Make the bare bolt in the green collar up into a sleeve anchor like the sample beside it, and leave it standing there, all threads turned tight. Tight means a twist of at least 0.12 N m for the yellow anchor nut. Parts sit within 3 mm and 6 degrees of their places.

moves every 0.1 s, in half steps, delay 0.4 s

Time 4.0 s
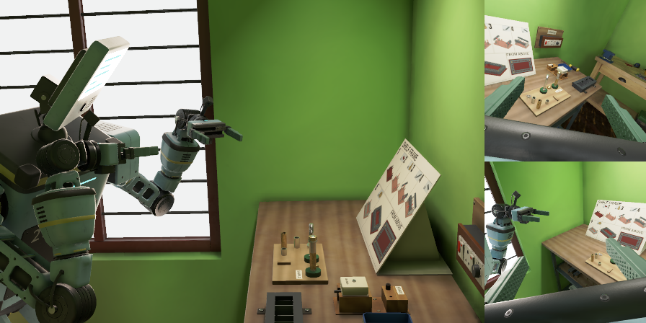C515 R438579587567513574575487435110e405645521 L486593672557516419419492442110e422654723

hold
B504500505
B515501517
B529502532
B542503547
B552504558
B558505565
B560506567
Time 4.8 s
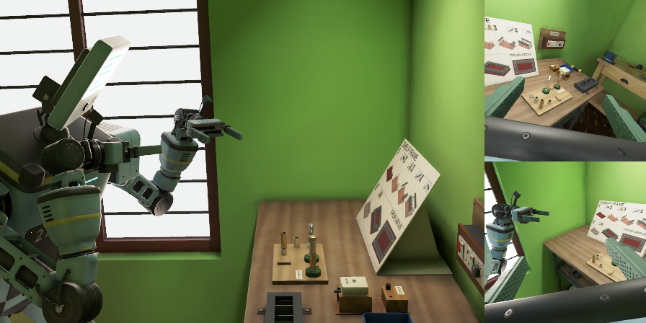C515 R444579589563513577578487438110e416645521 L488592677561516422422492438110e422654724

B557506565
B552505560
B542504549
B530502535
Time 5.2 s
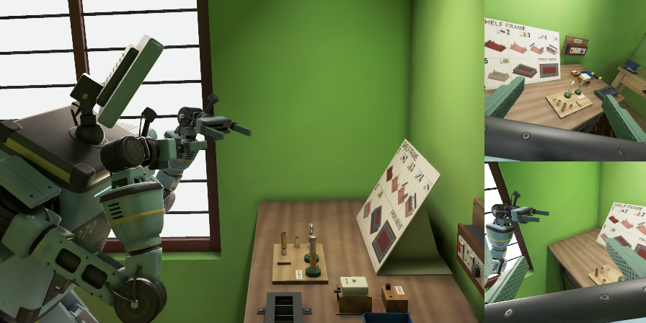C515 R471579598548513587588487454110e455645526 L498593692574516435435492424110e423654727

B516501518
hold
hold
hold
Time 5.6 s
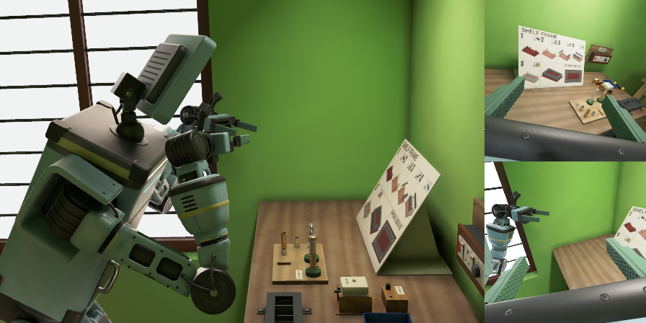C515 R491580609534513593594488468110e485645536 L503593706583516447447491415110e423654729

hold
hold
hold
hold
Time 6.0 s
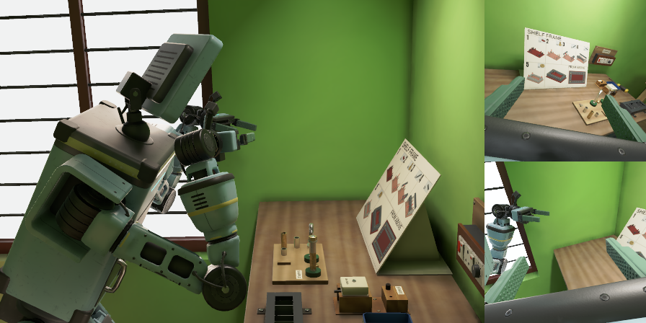C515 R491579610533513594594487469110e486645537 L502593707584516447448492415110e423654730

R500500500485494461460 L505512492501504502460
R502500499475490428460 L515528484500508504460
R505498492482492451460 L527550471499514509460
R507494485495494491460 L536568459500518511460
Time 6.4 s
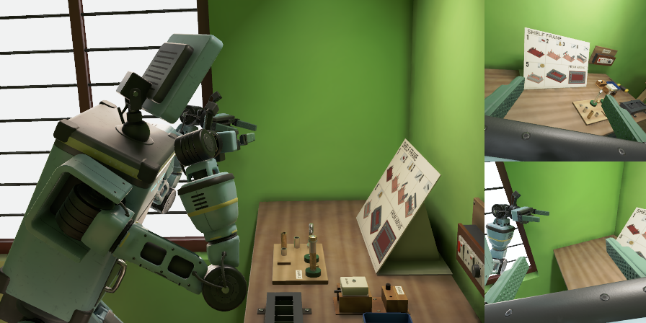C515 R491579610533513594594487469110e486645536 L502593707584516447448492415110e423654729

R517492477500492517462 L543578454500522513461
R524490467502490527500 L544580452500524513500
R528488460502490533500 L543582450500524513500
R527486458503490535500e505486490 L541582450501522515500
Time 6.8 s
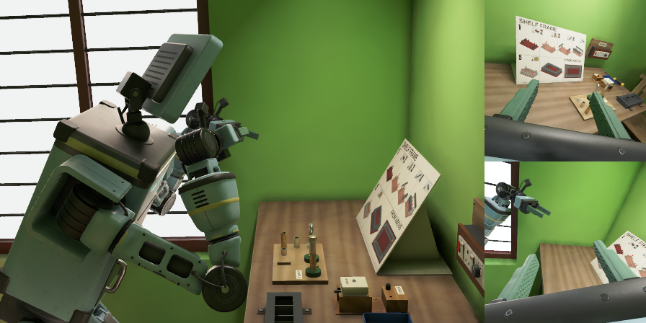C515 R492579609532514594586454477071e487643530 L507601702578520441442489419066e423655728

R527484458503490535500e505486492 L542582452501522515500
R527486458502490533500e507484489 L544580452500522513500
R529486457500490534500e508482486 L541576449502522512500
R529486457500488534500 L534568442507520512500
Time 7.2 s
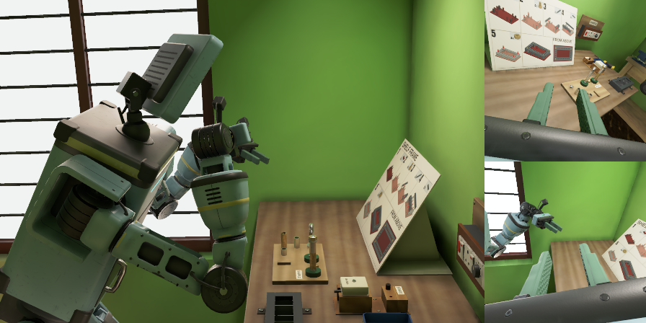C515 R498577600521519596596477484041e488640526 L517621690562528427429482432034e425658726

R527484458502488533500 L520548433517514511500e540488504
R526484456503490535500 L507530423524510508500
R526484456503490535500 L499516413532508505500
R526484456502490533500 L495510408536506504500
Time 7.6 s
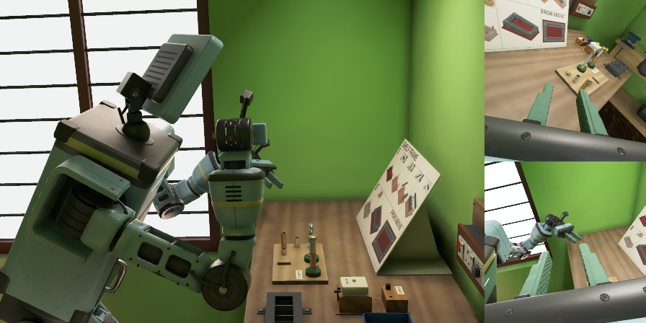C515 R504573591507522597600503492041e490636523 L526637679546535419420476444034e433657726

R529484457502490533500 L493508408536504504500e573468501
R527484458502490533500 L494506410536504504500e589478482
R526484460501490532500e504474477 L496504414534506504500e598486465
R525484463500490530500e501472468 L495504423531506503500
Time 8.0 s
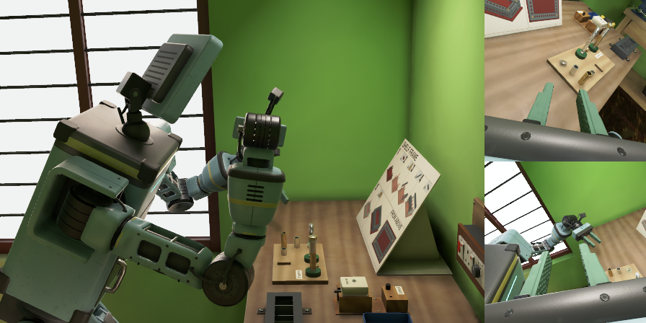C515 R510570582494521598596528500041e491632520 L526642660540555426418485445034e444651729

R517488472500494523500e499478475 L495504442522504502500
R511494483500498513500 L496502465513502501500
R504498494 L497502486507500502500
R500498500501500502500 L499500496
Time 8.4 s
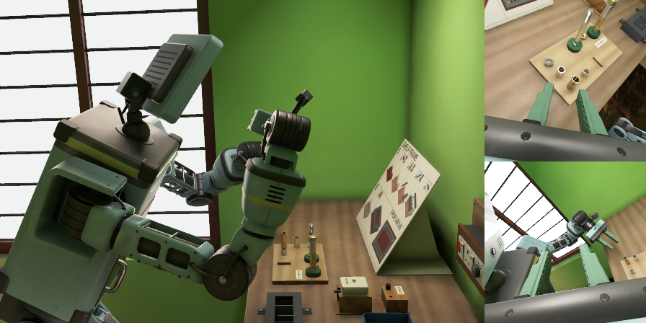C515 R516566573481517597586551508041e492626515 L525643642536573441416497445034e463647722

hold
hold
L502512495
L504526492
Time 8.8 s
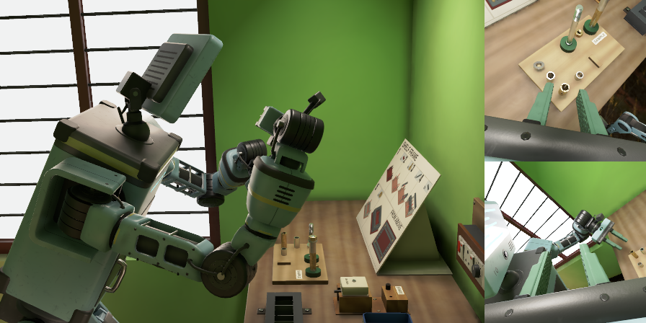C515 R517565571480515597582556508041e491625514 L525644638535577446416500445034e469647718

L506540487
L507548485
L506542487
L505530490
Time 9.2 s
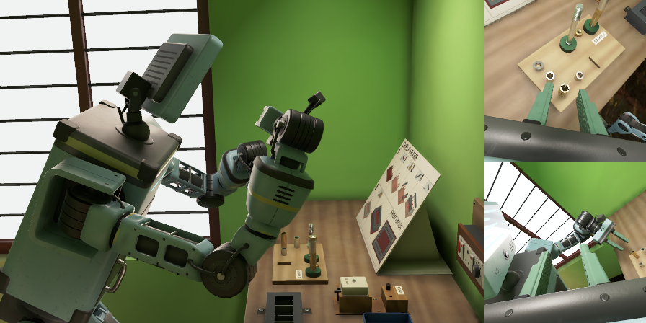C515 R517565571480515597582556509041e491625514 L525646637535577446416500446034e469648718

L504518492
L502510495
L502504499
hold
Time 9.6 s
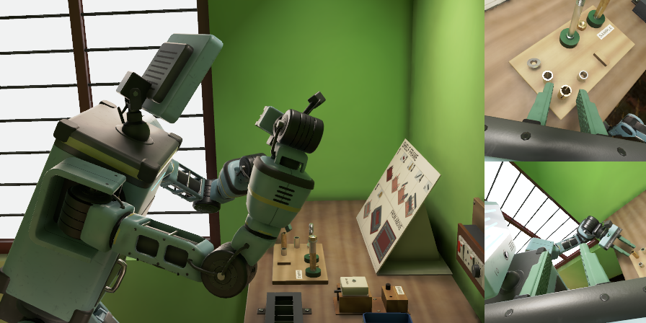C515 R517565571480515597582556509041e491625514 L527655634535577446416500446034e466652716

L500500500
hold
L500500500500500500466
hold
hold
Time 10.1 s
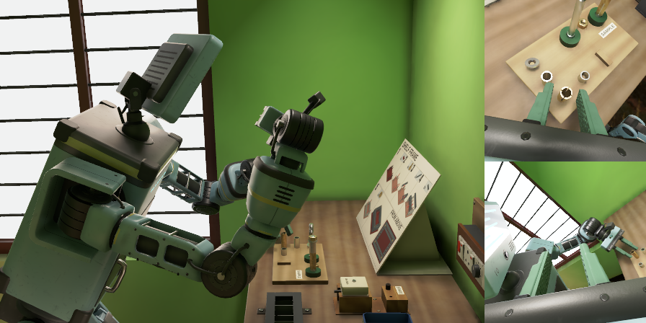C515 R517565571480515597582556509041e491625514 L527656633535577446416500446034e466652716

hold
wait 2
L500496500
L500482500
R503500501 L500468500
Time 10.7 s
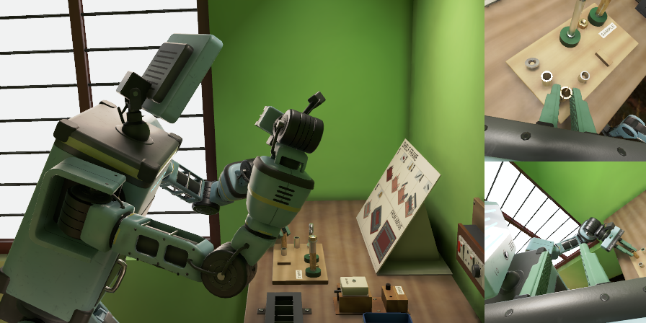C515 R517565571480515597582556509041e491625514 L527656633535577446416500446015e466652716

R503500503501502504500 L498468501496500500500
R505500509501508508500 L498474501492500501500
R512498515504514516500 L499466496482498503500
R516498520504520522500 L503450490474494503500
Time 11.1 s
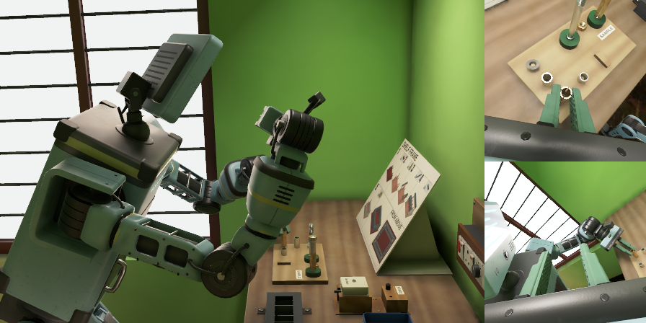C515 R517565571480515597582556509041e492625514 L527653633535577446416500446014e468651715

R518498521505522524500 L505442485468494506500
R519498523505524526500 L508438482465494504500
R519500523506524528500 L509438479463494505500
R519498523505524526500 L509438479463494505500
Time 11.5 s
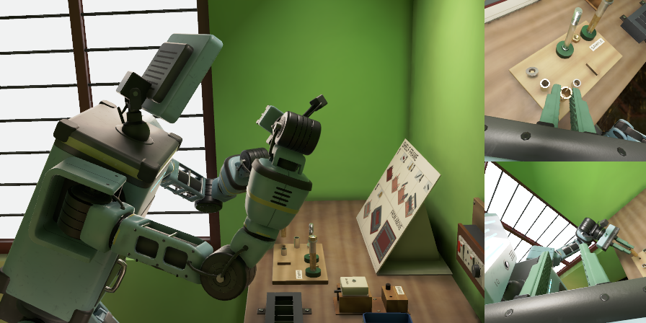C515 R519565574488511599576565502041e491627513 L527645632535570438417492444014e468651716

R521498522505526526500 L508438482463494505500
R521500522505526526500 L508438482463494505500e505522473
R518500521505524526500e497510503 L508438482463494505500e507522467
R518500521506524528500 L511436483465494504500
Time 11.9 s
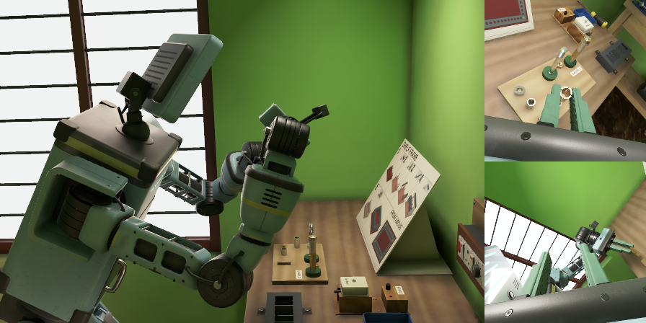C515 R523565579504507600562578493041e489631513 L529631628535553423420474446014e469653713

R519500523506524528500 L509436484465494504500
R521500522505524526500 L509436484463494505500
R520500520505524526500 L509436484463492505500
R518502521505524526500 L510436486463492505500
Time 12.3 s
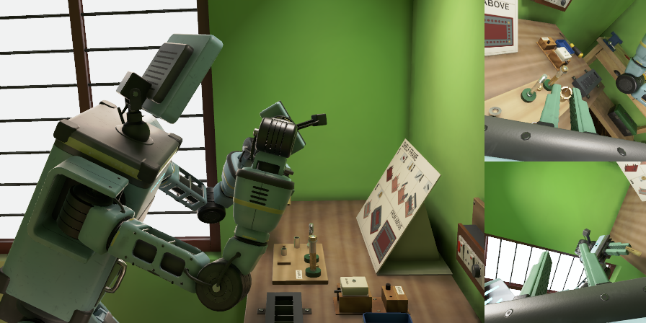C515 R528565583521505598543589486041e488632513 L531618624537532413424457452014e470657706

R518500521505526526500 L510436486463494505500
R518500521505524526500 L510438486463494505500
R520502518506524528500 L510438488463494505500
R520504518506524528500 L508436488465494504500
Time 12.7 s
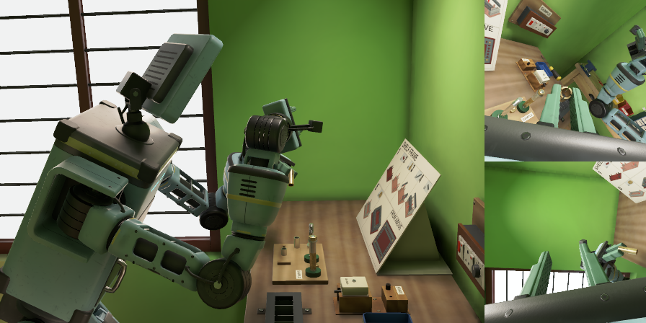C515 R532565588538507592522596484041e489631513 L532604621541509409428442462014e472660699

R518502519505524526500 L508436488465494504500e513512438
R515502518504522522500 L508438488463494505500e513514431
R511502511504516516500 L510438488463494505500
R507504506502508510500 L511438489465492504500
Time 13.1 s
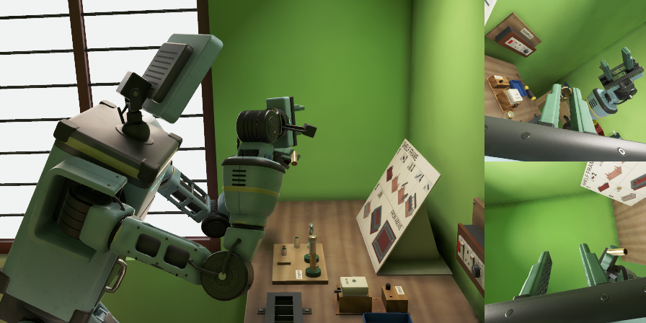C515 R536565592552512584499599486041e491628515 L534590617545487412432430476014e475663689

R501500504500504506500 L509440490465494504500
L507448491467494504500
R500500500500500500500 L507462495475496503500
L503476497486498503500
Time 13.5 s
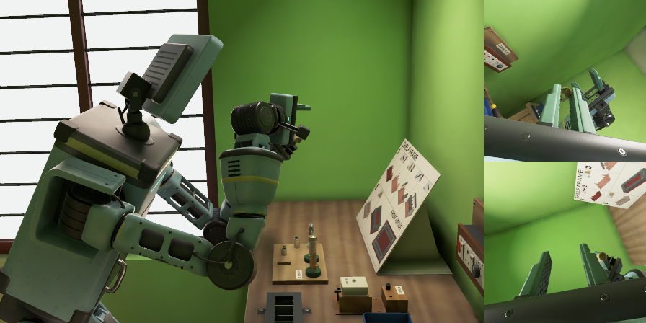C515 R539566595560517578486598490041e493625518 L537576615550466420436424493014e478665674

L502488499494498502500
hold
hold
hold
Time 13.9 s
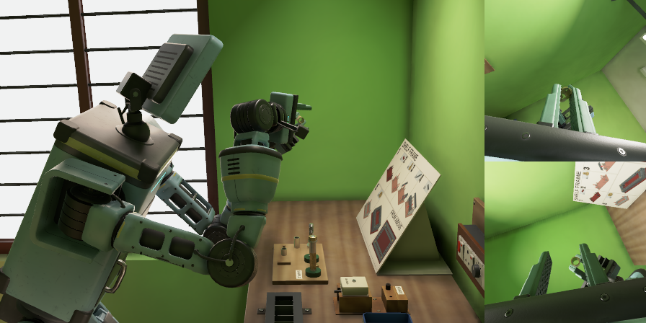C515 R539566595561518577484598490041e493625519 L538568613553453429438422505014e479664662

R498502511
R495504526
R492506541
R493506550
R494506547
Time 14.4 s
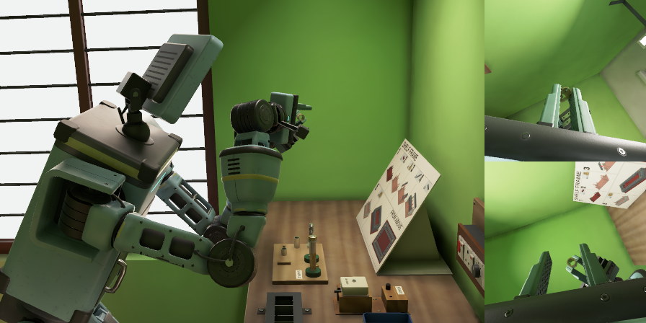C515 R539566595561518577484598490041e493625519 L538567613553453430438422505014e479664661

R496504536
R498504522
R499500513
hold
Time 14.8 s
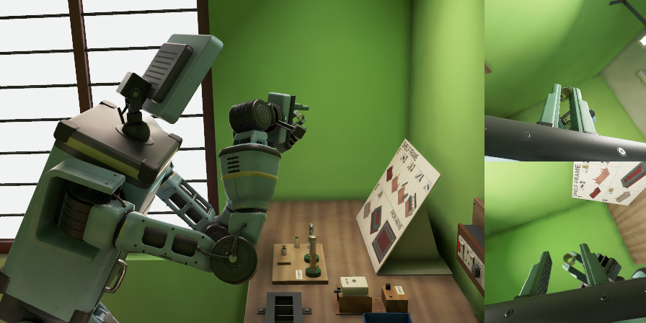C515 R537567605561518578484598490041e495625525 L538567613553453430438422505014e479664661

hold
R500502500500502500460
hold
R500500500
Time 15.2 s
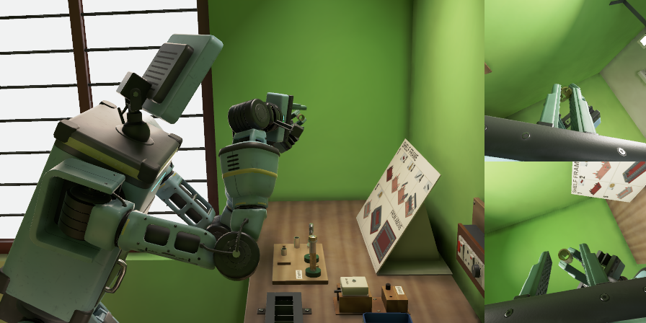C515 R537567609561518578484598490041e495624528 L538567613553453430438422505014e479664661

hold
L500500500
hold
hold
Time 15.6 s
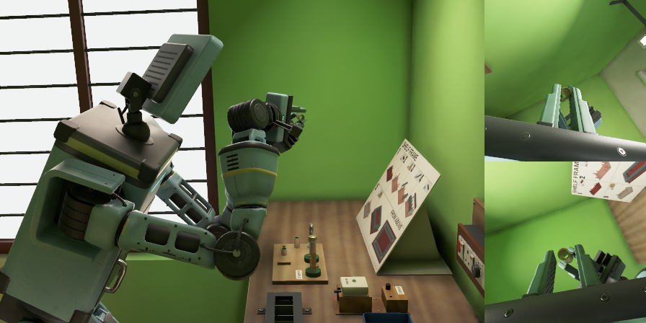C515 R537568609561517577484598490016e495624528 L538567613553453430438422505014e479664661

hold
L500500500500500500522
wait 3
L501500508
L500502522
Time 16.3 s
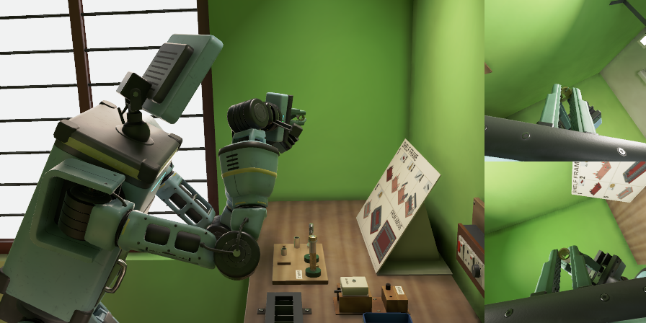C515 R537568609561518577484598490015e495624528 L538567613553453430438422505027e479664661

L498508541502500499500
R500502500 L500514556506500498500
R499512503493498498500 L503524552515500499497
R499524503483496496500 L506536534525502497500
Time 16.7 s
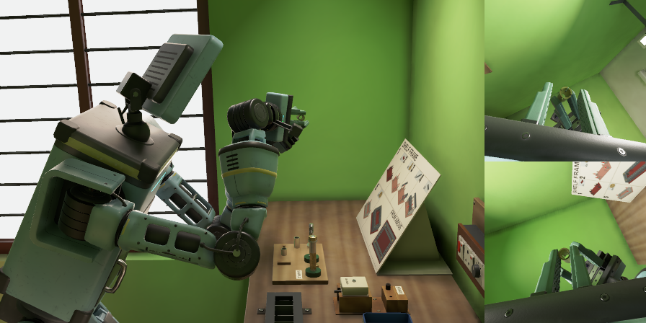C515 R537568609561518577484598490015e495624528 L538567615553453430438422505036e479664663

R496534501476494494500 L510546515531502497500
R496544501469492492500 L513550506535502497500
R496550501465492492500 L511550502537502497500
R496550501465492492500 L512550504537502497500
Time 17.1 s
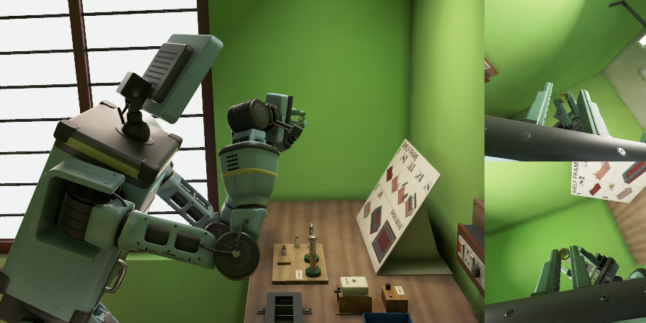C515 R537569609561520577486598486015e495624526 L538571625553458426437422499033e478665677

R496550501465492492500 L512552504537502497500
R496550501465492492500 L512552504537502497500
R496550501465492492500 L512550504537502497500
R496550500465492492500 L513550506537500497500
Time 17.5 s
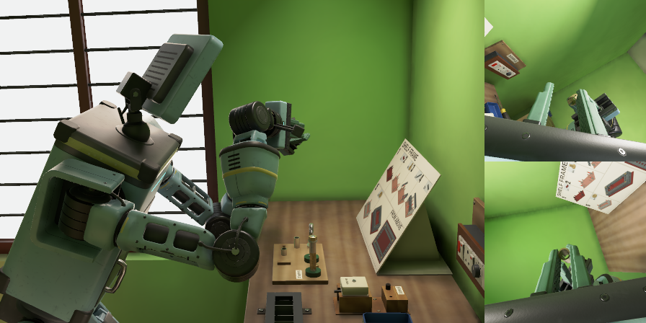C515 R536579610558534574493593463015e495622523 L541582627551478417435427480033e477661689

R496550500465492492500 L511552507537500497500
R496550500465492492500 L512552508537502497500
R496550500465492492500 L512550508537502497500
R497548499466490494500 L514550508537502495500
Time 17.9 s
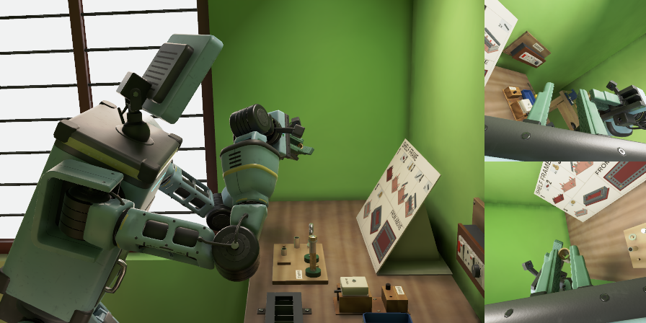C515 R535590610557549566501580440015e495619521 L543593628550500413433437461033e478656698

R497548499465490492500 L514552508537502497500
R497548499467492491500 L512552508537502497500
R497548499467492491500 L512552508537502497500
R497546499465492492500 L512550510537502497500
